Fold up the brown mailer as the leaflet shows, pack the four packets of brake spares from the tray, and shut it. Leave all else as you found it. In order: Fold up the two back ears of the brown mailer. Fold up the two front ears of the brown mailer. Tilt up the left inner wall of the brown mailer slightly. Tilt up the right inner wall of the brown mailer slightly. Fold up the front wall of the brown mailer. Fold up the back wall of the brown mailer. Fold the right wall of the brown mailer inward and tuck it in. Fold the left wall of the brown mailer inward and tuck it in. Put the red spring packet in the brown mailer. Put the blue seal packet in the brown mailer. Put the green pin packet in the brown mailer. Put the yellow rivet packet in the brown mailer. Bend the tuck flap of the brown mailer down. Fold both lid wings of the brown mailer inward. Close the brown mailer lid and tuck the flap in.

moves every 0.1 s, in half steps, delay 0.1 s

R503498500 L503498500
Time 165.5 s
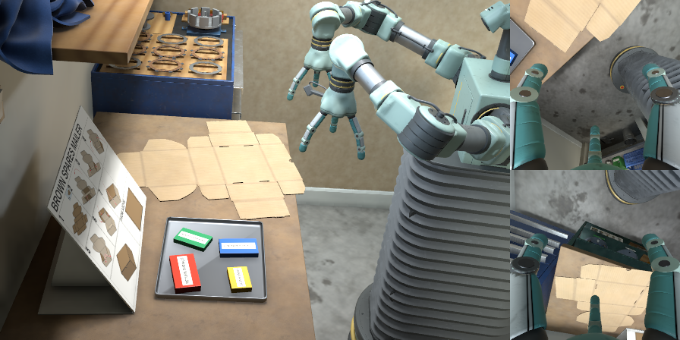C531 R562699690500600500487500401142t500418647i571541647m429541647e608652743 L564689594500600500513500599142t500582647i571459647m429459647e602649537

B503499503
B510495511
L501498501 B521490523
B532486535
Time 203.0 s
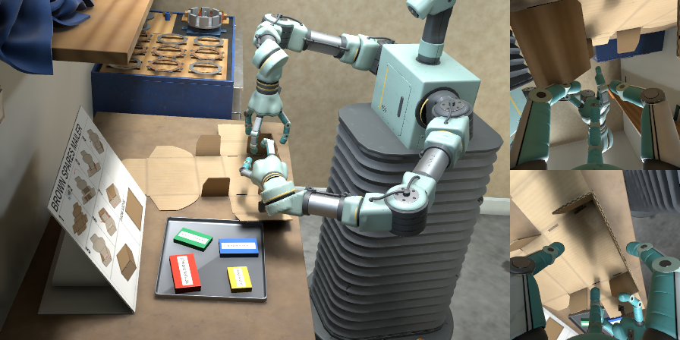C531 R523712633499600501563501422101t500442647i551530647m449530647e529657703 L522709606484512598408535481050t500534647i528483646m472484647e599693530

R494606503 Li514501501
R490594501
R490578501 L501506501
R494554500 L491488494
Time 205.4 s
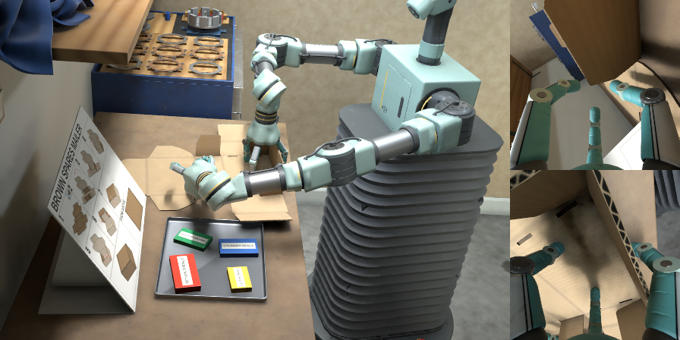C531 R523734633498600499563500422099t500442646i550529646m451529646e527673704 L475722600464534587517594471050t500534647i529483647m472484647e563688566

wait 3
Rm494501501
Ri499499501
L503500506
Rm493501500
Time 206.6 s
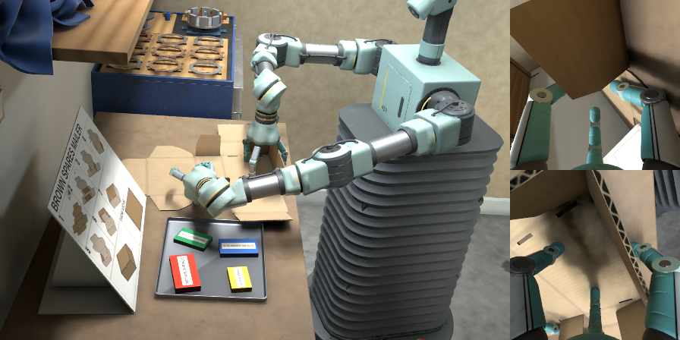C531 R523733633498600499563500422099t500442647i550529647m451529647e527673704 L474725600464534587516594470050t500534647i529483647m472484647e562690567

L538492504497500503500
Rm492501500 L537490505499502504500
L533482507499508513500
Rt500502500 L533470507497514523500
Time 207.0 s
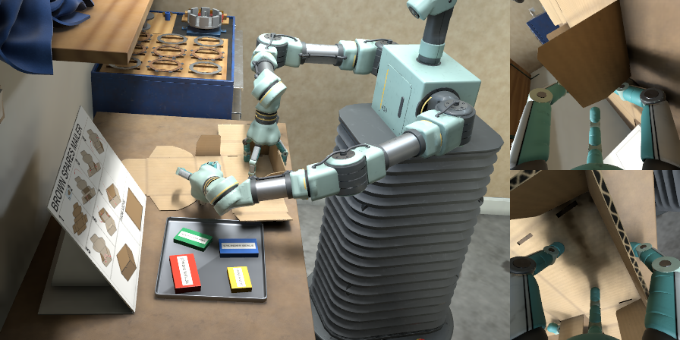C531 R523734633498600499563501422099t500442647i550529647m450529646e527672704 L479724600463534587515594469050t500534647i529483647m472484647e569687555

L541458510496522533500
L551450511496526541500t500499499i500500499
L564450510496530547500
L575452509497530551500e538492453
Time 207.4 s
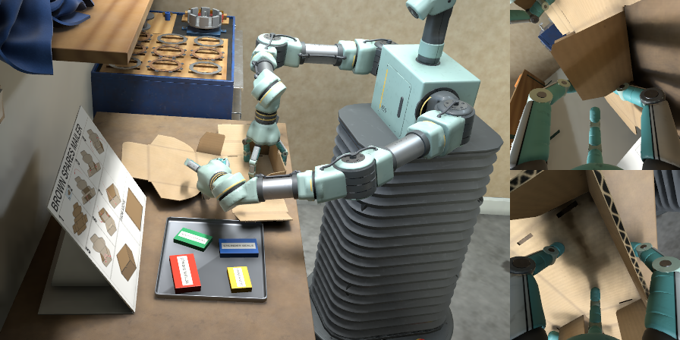C531 R523734633498600499563500422099t500442647i550529647m450529646e527672704 L484718601466531589497594466050t500533647i529484647m472484647e573685550

Rm491500501 L585460511499532552500
L591470511500530554500
L595484509500530554500
L596496508502528552500
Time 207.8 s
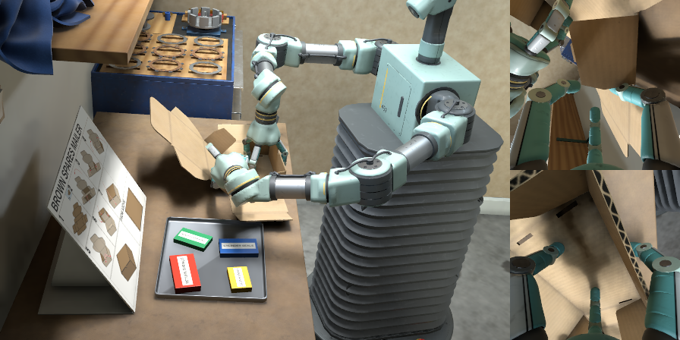C531 R523734633498600499563500422099t500442647i550529647m450529646e527672704 L496711603473524593464587468049t500532646i529484646m472484647e581684541

L586506507503524548500t500501501
L575514507503520540500t500502501
Ri499500500m491501501 L557516505503514531500t500503501
L541516504502510521500
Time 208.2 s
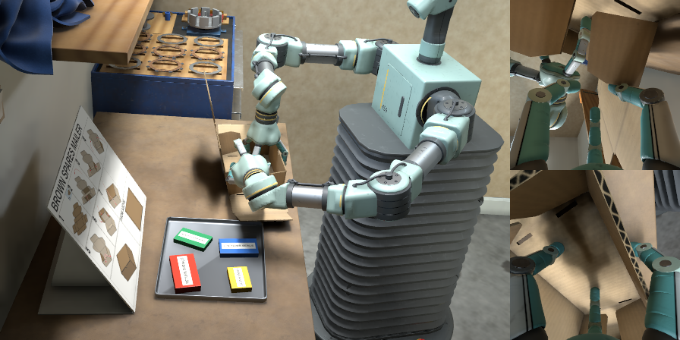C531 R523734633498600499563500422099t500442646i550529647m450528647e527673704 L511710604481516597435572475049t500531646i529484646m472484647e591689534

Rm490502501 L525514503501506513500t500503501
Rm490502500 Lt500503501
Lt500503501
L500506503501502499500
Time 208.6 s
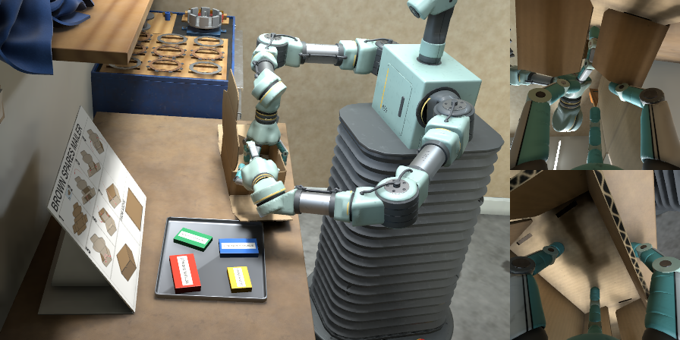C531 R523734633498600498563500422099t500442646i550529647m450528647e527673704 L515711604483514597428566478049t500532647i529484646m472484647e593690533

Ri500499500 L500506503t500503500
Lt500503500
hold
Rm489502500 L500508503499500501500
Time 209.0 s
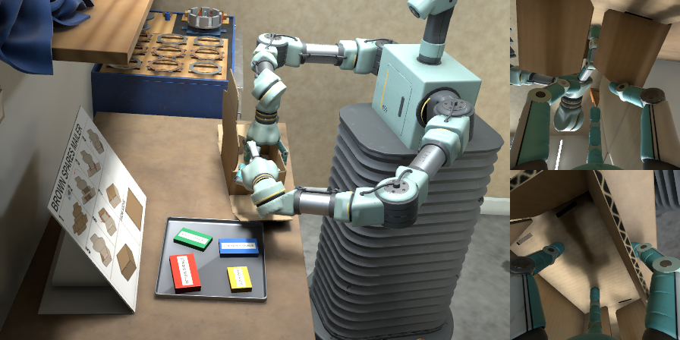C531 R523734633498600498563500422099t500442646i550529647m450529647e527673704 L516711604483513598428566479050t500533646i529484646m472484647e593690533

L503510503499502510500
L504514504497504520500t500503501
Rt500503501 L506516503496504527500
Rm489503499 L504518501496504527500
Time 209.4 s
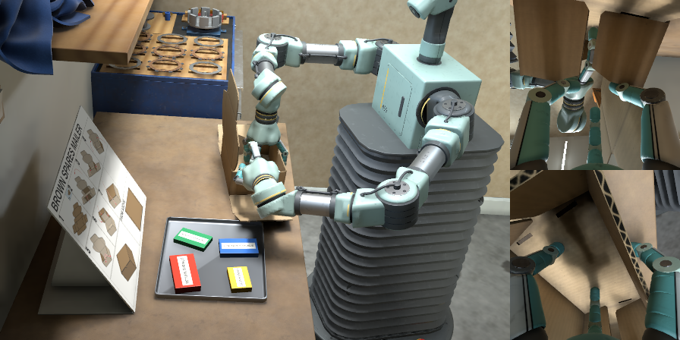C531 R523734633498600498563500422100t500442646i550529646m450529647e527673704 L516711604483513598423560479050t500533646i529484646m472484647e593691533

L501516501496504521500t500504501
L499514501497502514500
Rm494501500 L496514501497502509500t500503500
Rm496500500 L496514501497500506500i506502501
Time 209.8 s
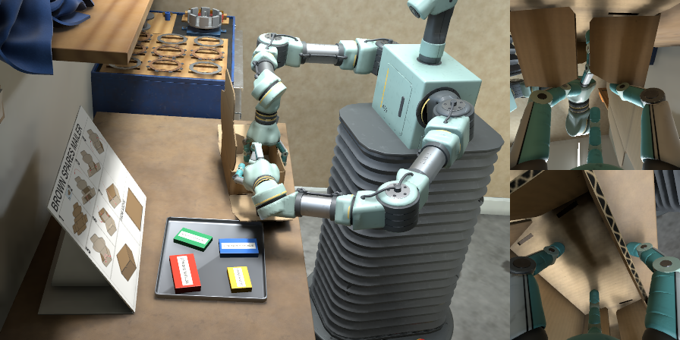C531 R523734633498600500563501422104t500442647i550529646m444531646e527672703 L516712604483513598416550479048t500534647i524482646m472484647e594692533

Rt500502500m498500501 Li507502501
Rt500503500i496498500m503499501 Li508502502
Rt500507500i490494500m511495501 L499514501500500500500i509502502
Rt500513500i484490500m519491501 Li510503502
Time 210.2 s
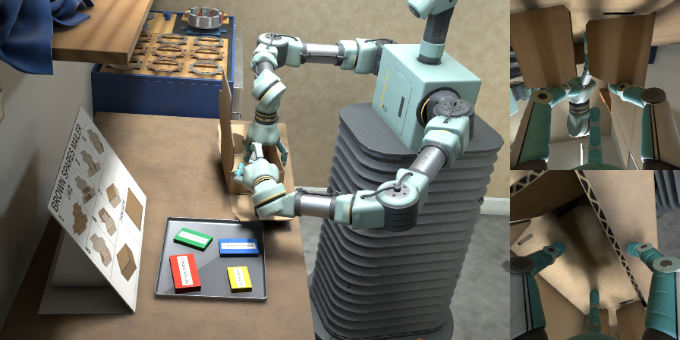C531 R522734633498600500563501422102t500443646i548528646m444531646e527672703 L516712604483514598415548479048t500533646i524481647m472484647e594692533

Rt500514499i483490499m521489500 Li510503501
Rt500511500i490495500m516491501 Lt500502501i511504501
Ri491496500 Li511504500
R501516504t500501501i497499500m506497501 Li512505500
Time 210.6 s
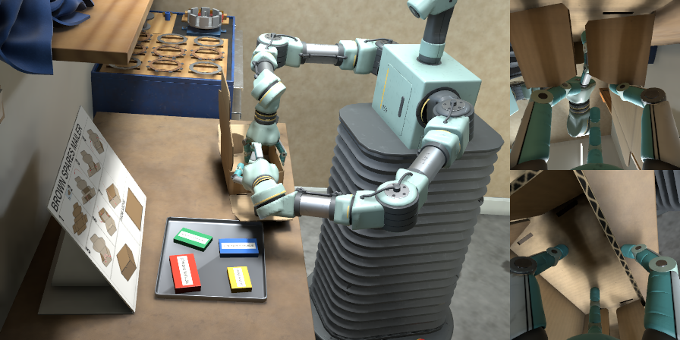C531 R522734633498600499563501422089t500448646i544525647m452528646e527672703 L516712604483514598415548479049t500534647i525482647m472484647e594693533

R503508506t500494501i505504500m498501501
R504492504t500491501i509506500m495503501 Li513504500
R506464506t500490500i509506500m494504501 Lt500501500i513505500
R510424504t500492500i505503500m494504501 Li513505500
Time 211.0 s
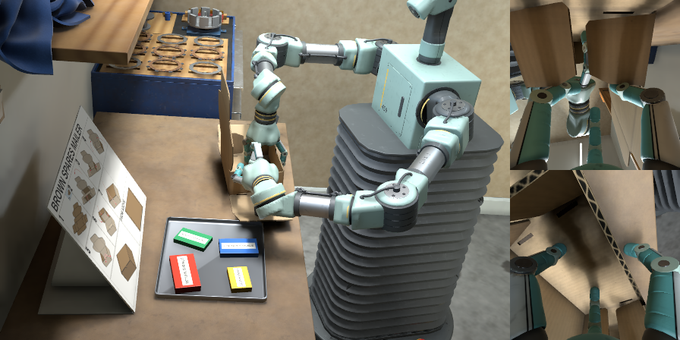C531 R523733633499600500563501422102t500441647i551530647m449529647e527672703 L516712604484514598415549479049t500533647i526482646m472484647e594692533

R511384508t500498500m497502500 Li513506500
R511362520m500500499 Li513506500
R506372528m501500500 Li514506500
R503412525 Lt500501500
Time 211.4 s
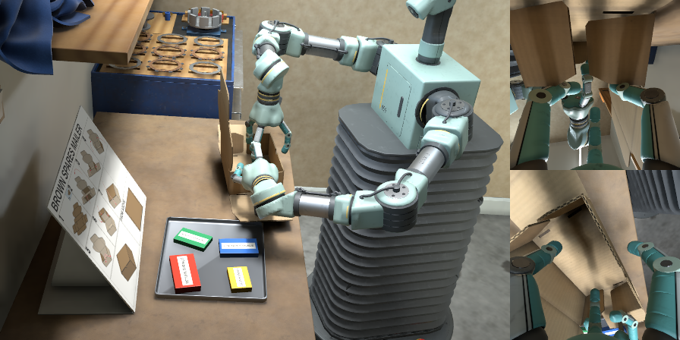C531 R524716635500600500563500422106t500439647i553530647m447531647e528662704 L516712604483514598415549479049t500534647i527483646m472484647e594692533

Li515506501
L501516501
R501496501 Li515506501
hold
Lt500499500i515507500
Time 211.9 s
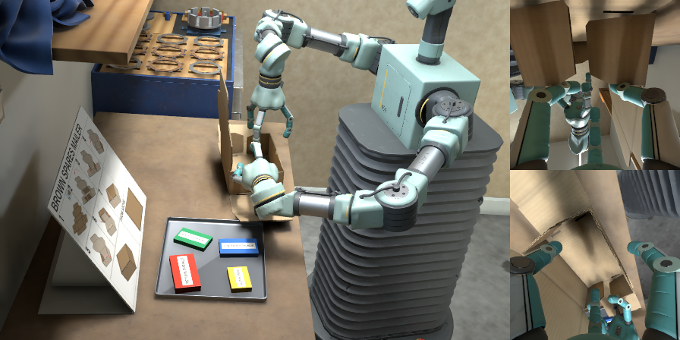C531 R524708637500600500563500422106t500439647i553530647m447531647e529655707 L516712604484514598416549479050t500534647i528483647m472484647e594692533

hold
R500500503
R499500504
hold
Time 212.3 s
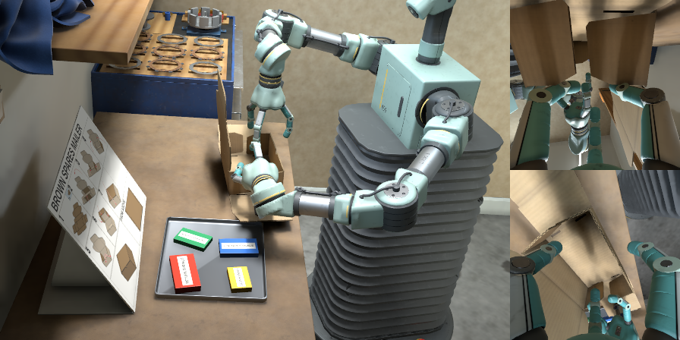C531 R524708637500600500563500422106t500439647i553530647m447531647e529655707 L516712604484514598416549479050t500533647i528483647m472484647e594692533

Li515507500
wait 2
L501518501499500501500
L501518501500500500500
L501518501500500497500
Lt500501500
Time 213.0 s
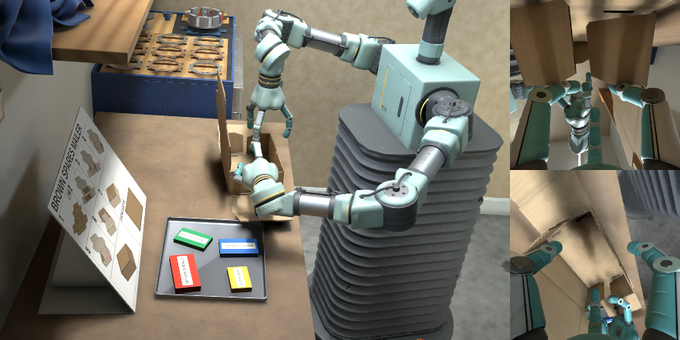C531 R524708637500600500563500422106t500439647i553530647m447531647e529655707 L516712604484514598416550479049t500533647i528483647m472484647e594692533

L501520501500500497500
hold
hold
hold
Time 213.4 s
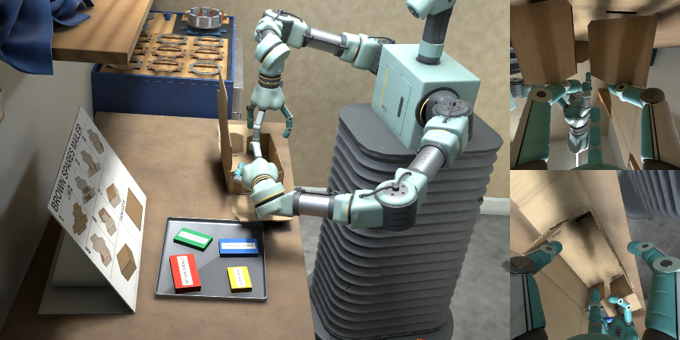C531 R524708637500600500563500422106t500439647i553530647m447531647e529655707 L516712604484514598417552479049t500531646i529484647m472484647e593692533

R490496533493480504500t500508500i493496500m506496500 Lt500503501
R481494565486458511500t500512500i490494500m509494500 Lt500504501
R471492595480440514500i490494500m509494500
R467492605477432517500t500506500i490495500m510494500
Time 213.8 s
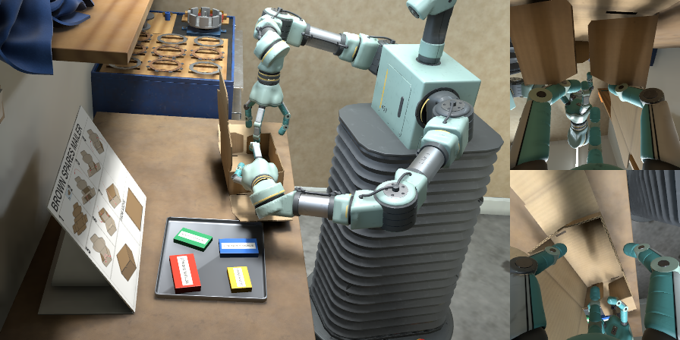C531 R522708642497600496572499430090t500448647i546526647m453527647e529655712 L516712604484514598417552479049t500531646i529484647m472484647e593692533

R467492605479432516500t500503500i496498500m504498500 Lt500505501
R467492602477432517500t500504500i496498500m504498500 Li513504500
R467492602477432517500m503498500
R467494602477432517500t500502499i496498499m504498499 L503520500t500505501
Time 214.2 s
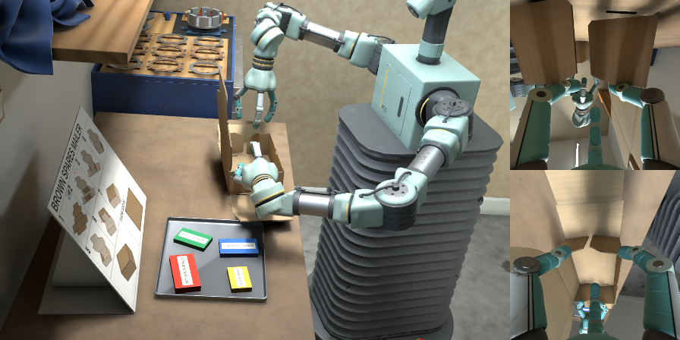C531 R516707658492598481592500462077t500453647i540523647m460523647e531657735 L516712604484514598417552479049t500532646i529485647m472484647e593692533

R470498599479432516500t500512498i485491497m515491497
R471504595479432516500t500505499i495497499m505497499 Lt500506501
R476514586477430517500t500500501i503502501m497502501
R481522579477430517500t500495501 Li512503500
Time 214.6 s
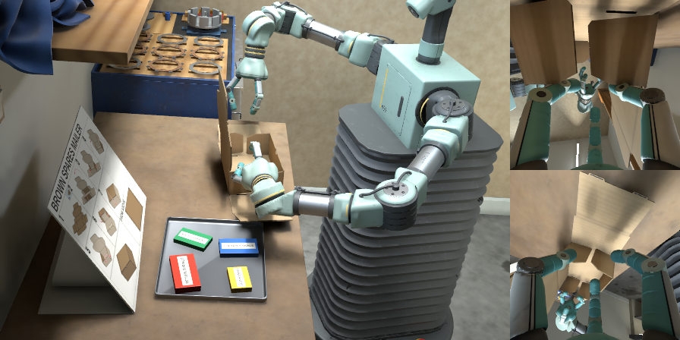C531 R511707674494594467600506498058t500461646i531518645m469518645e538663756 L516712604484514598417552479049t500532646i529485647m472484647e593692533

R486534571477430517500m495503501
R490542564479432519500
R493552558479432519500 Li512502500
R499558550480436517500 Lt500506501
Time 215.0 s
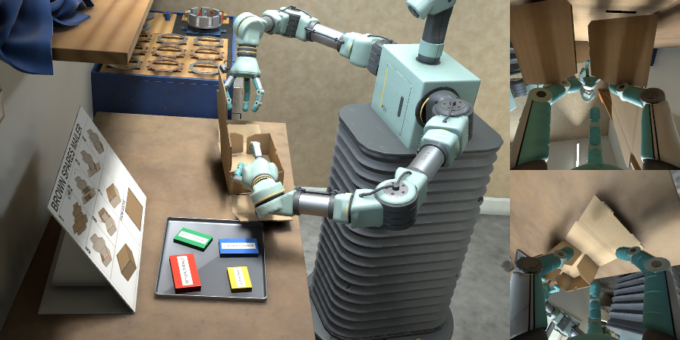C531 R509712685501589454592517535071t500456647i537522647m462522647e545670769 L516712604484514598417551479049t500532646i529485647m472484647e593692533

R500568528485452513500
R503574508
R504566493
R503546489 Li511501500
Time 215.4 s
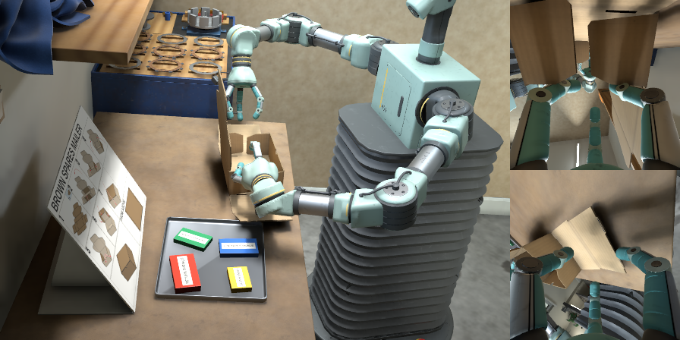C531 R509723689508585447580527555071t500456647i538522647m462522647e549677774 L516712605484514598417551479050t500533646i529485647m472484647e593692533

R504524482
R504510476
R505502466 Lt500506501
R507496459
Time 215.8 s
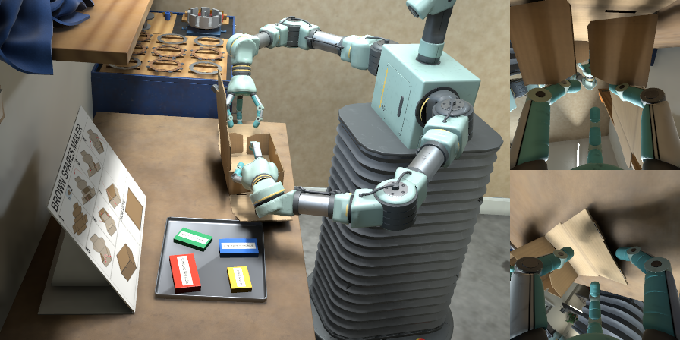C531 R509728687508585447579527555071t500456647i538522647m462522647e548680773 L516712605484514598417551479049t500533646i529484646m472484647e593692533

R508474449 Li511501501
R508450443499500499500
R508424446490500499500 Li511500501
R507410453482500496500
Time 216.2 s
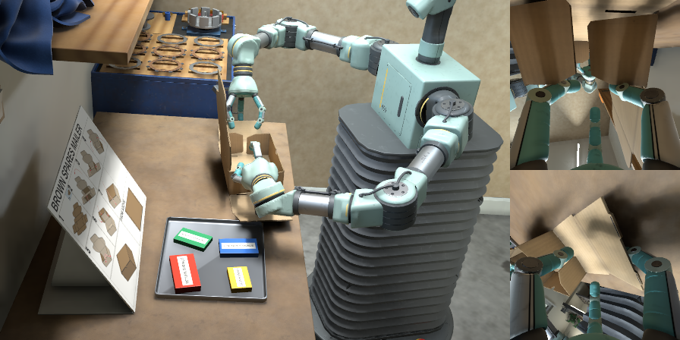C531 R510722678508584447579527555072t500456647i539523647m462522647e544679768 L516712604484514598417551479050t500533646i529483647m472484647e593692533

R507402453473500496500 Lt500507501
R508402449467500496500 Li510502501
R510408439460500495500i498498499
R511416429455500495500i497498499
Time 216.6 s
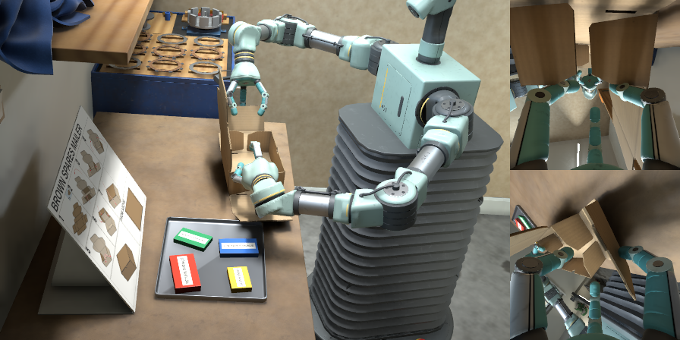C531 R511707670510574434580533550073t500456647i540523647m462522647e543677766 L516711604484514598417551479051t500534647i530481647m472484647e593692533

R512434422456500493500 Li509504500
R511448415463500495500i497498500 Lt500506501i509505500
R514466412470500496500i497498500
R514480409473500496500 Lt500506501
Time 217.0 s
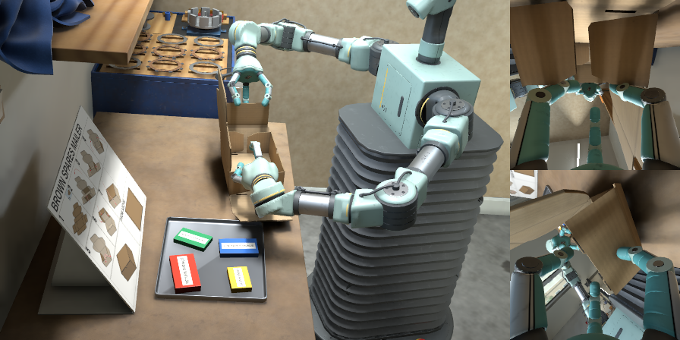C531 R513698658512560421581540543072t500456647i539522646m462522647e541681764 L516711604484514598417551479051t500533646i529483647m472484647e593692533

R514496418476500496500 Li508503500
R511508429477500497500
R508516455482500499500
R504522482484500499500
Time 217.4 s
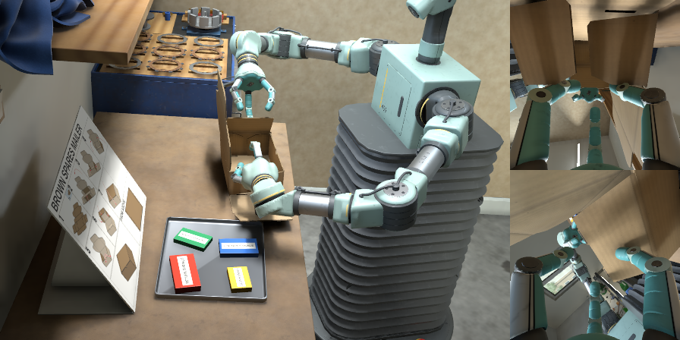C531 R515697645513549414582543537070t500456647i537521646m462522647e538686757 L516712604484514598416551479050t500533646i529484647m472484647e593692533

R499522516
R495526542i500500501
R493532552i503502501
R495540551 Li508502500
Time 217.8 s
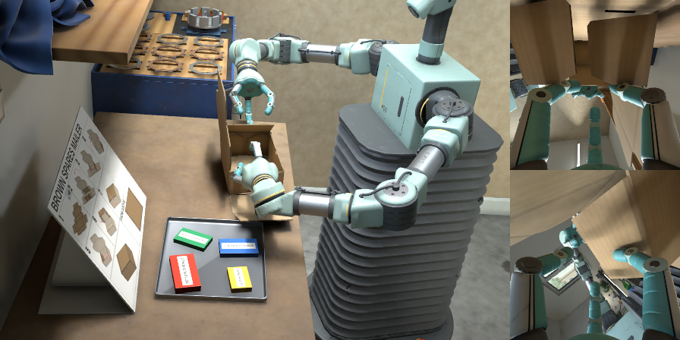C531 R515700647514544411582545535068t500456647i534519646m462522647e539691758 L516712604484514598416551479050t500533646i529484647m472484647e593692533

R497546534503500500500i505503501
R499548518508504500500i506504501
R500540500518520501500i507504501 Lt500506502
R500530489530540501500i509505502
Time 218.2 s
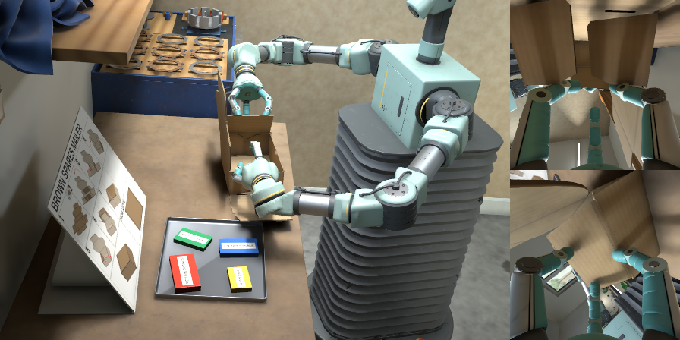C531 R514707653513546412582545535066t500456647i531518645m462522647e543694763 L516712605484514598416551479050t500533646i528484646m472484647e593692533

R501524484535556501500i515508503
R501522482537564503500i520511504
R498520479537568503500i517509503 Li509501501
R496512482537570505500i501500500
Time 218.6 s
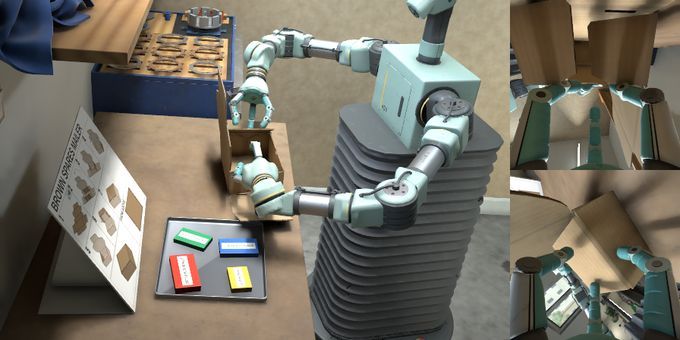C531 R513712652488562422590540518075t500456647i542524647m461522647e542687764 L516712605484514598416551479049t500533647i528484646m472484647e593692533

R493510484538572504500i495497499 Lt500506500
R491512486538572504500
R489512489538572504500 Li508501501
R489514492538572504500m502500500 Lt500506501
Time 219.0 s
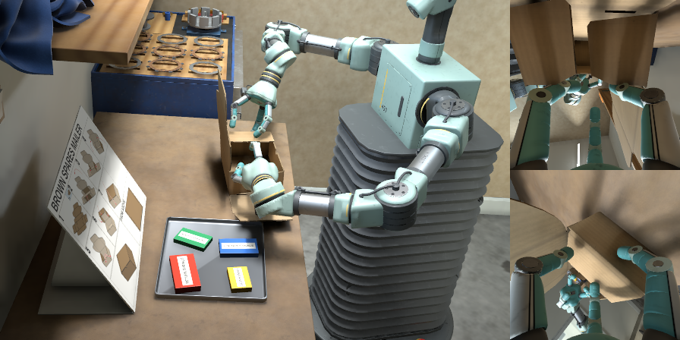C531 R511715650459576450590541488073t500456647i539522647m461522647e533676749 L516712604484514598416551479049t500533646i529484647m472484647e593692533

R489516494540572505500e461418355
R490516496538570504500e472412352
R491512497530554504500m502500499e485426381 Li508502500
Re494456426
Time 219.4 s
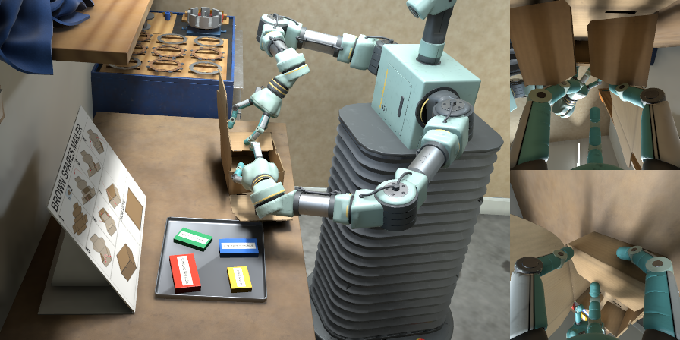C531 R510717650445582481582547467072t500456647i539522647m461522647e529666732 L516712604484514598416551479050t500532646i528483647m472484647e593692533

R497502503509514503500i499500500
R499500504503504500500 Lt500507501
Ri498501500
Rm503500501 Li509503500
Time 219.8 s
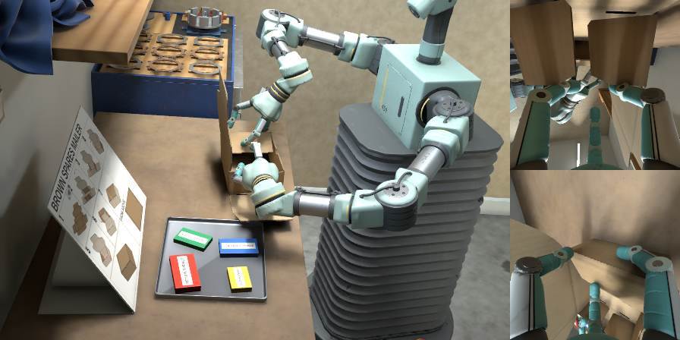C531 R509718650443582491578550461073t500456647i539522647m461522646e528660723 L516712604484514598417551479049t500532646i528483647m472484647e593692533

Ri499500500
R500502500503498500500
R501508499506494500500 Li510503501
R503512497507490501500
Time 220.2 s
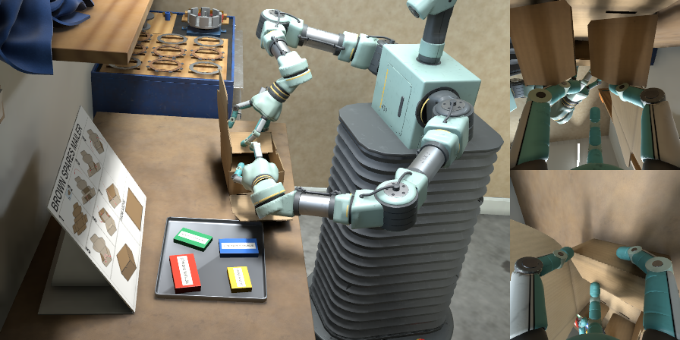C531 R509718650443582491578550462072t500456647i539522647m462522647e528660724 L516712604484514598417551479049t500532646i528483646m472484647e593692533

R503512497510486501500i499500500 Lt500508502
R503510497510488501500m502501500
hold
R501502499503496500500m502502500
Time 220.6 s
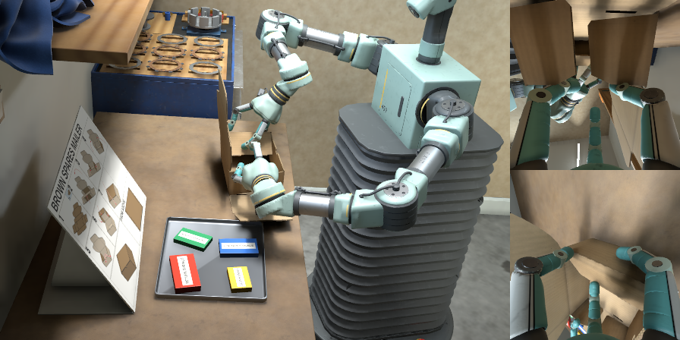C531 R509720650443582492580552470071t500456647i538522647m463520647e528660722 L516712604484514598417551479050t500533647i529483647m472484647e593692533

Lt500507501
Rm501503500
Li509504500
hold
R503498506496514493500m500503500
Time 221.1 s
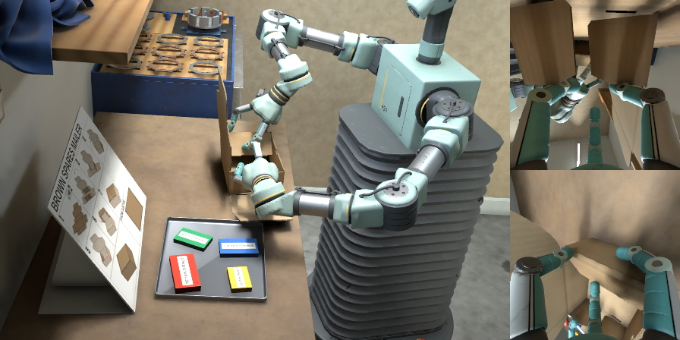C531 R509720649443582491580552471071t500456647i538522647m463521647e528660722 L516712604484514598416551479050t500533647i529483647m472484647e593692533

R504496513490530485500
R507508516486530472500
R506522514483516463500i499501500 Lt500507500
R504538510480494458500
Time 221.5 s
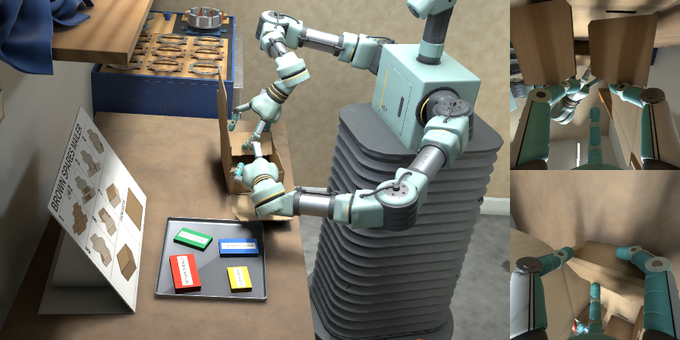C531 R510720651450586494580543458073t500456647i538521647m460524647e528661723 L516712604484514598417551479050t500533647i528483647m472484647e593692533

R500546506479478459500m503500500
R497538503481476468500
hold
Rm503500500 Lt500507502
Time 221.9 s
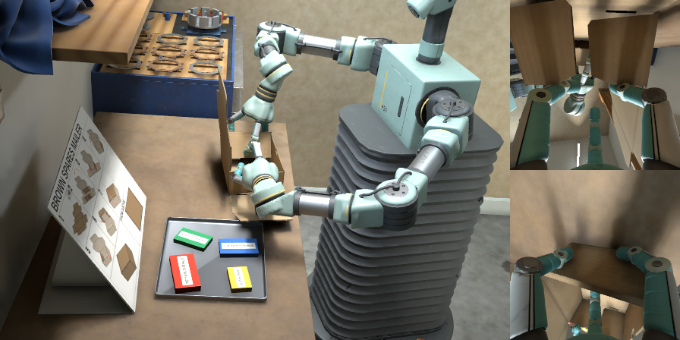C531 R511727651471594481590520462072t500456647i538522647m461523647e528672732 L516712604484514598417551479050t500533646i528483647m472484647e593692533

Rm503499500
Rm503499500
hold
Rt500504500i497497500m501500500
Rt500505500i496497500
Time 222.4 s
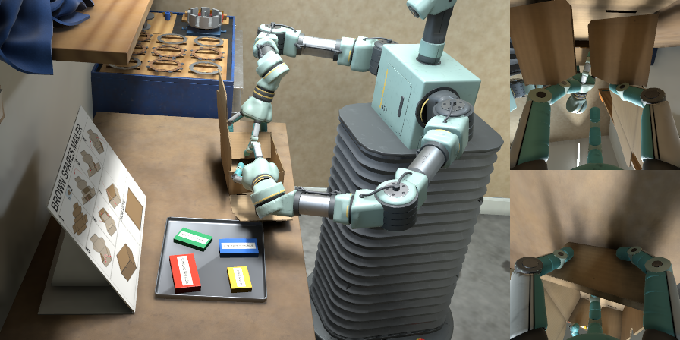C531 R511727651473594479591518464072t500456647i538522647m462522647e529674734 L516712604484514598417551479050t500533647i528483647m472484647e594692533

Rt500505500i496497500m500499500
Rt500505500i495498500 Lt500506501
Rt500505500i495498500
Rt500506500i495498500
Rt500506500i495498500m501500500
